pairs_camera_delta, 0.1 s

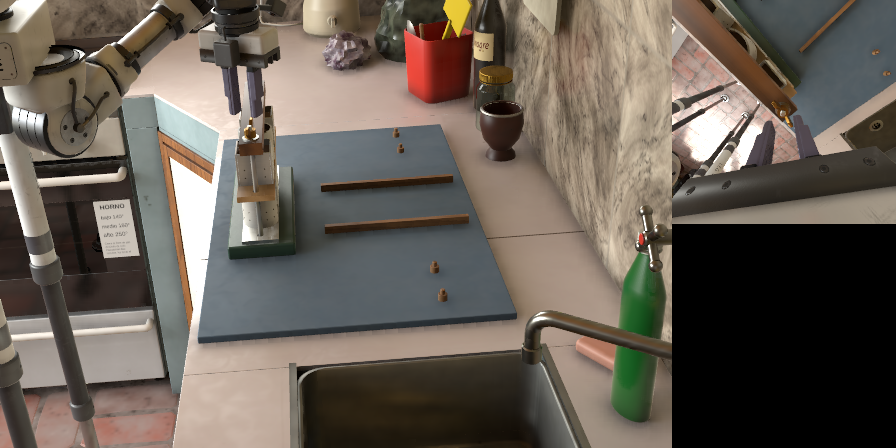R -137 -177 1396, 5 88 47, 90 16 -41, 27. Base. Camera 767, -6 -88 -48

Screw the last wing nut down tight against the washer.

position x=-12 y=-8 z=-36 grip=+33 | base forward=+0 left=+0 turn_left=+0.0
